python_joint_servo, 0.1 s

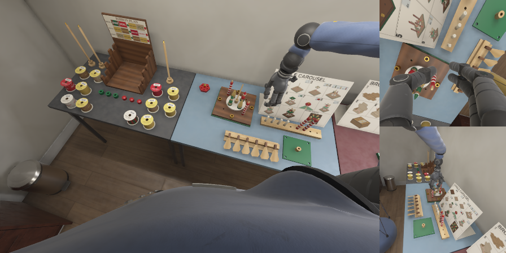R joints 92 68 -114 105 -70 -4 -50, 633 -525 209, -3 0 -100, -100 5 3, 27, tips 0 -26 176, 15 24 178, -15 24 178. Torso joints 895. Base. Camera 121 -18 933, 48 -6 -88, -13 -99 -1
arm.servo_j([1.604, 1.182, -1.995, 1.840, -1.213, -0.072, -0.877])
arm.gripper.move(0.027)
arm.move_thumb(0.000, -0.026, 0.176)
arm.move_index(0.015, 0.024, 0.178)
arm.move_middle(-0.015, 0.024, 0.178)
torso.move(0.895)
base.move(0.000, 0.000, 0.000)

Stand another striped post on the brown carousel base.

arm.servo_j([1.601, 1.261, -1.982, 1.832, -1.228, -0.074, -0.844])
arm.move_thumb(0.000, -0.025, 0.176)
arm.move_middle(-0.015, 0.023, 0.178)
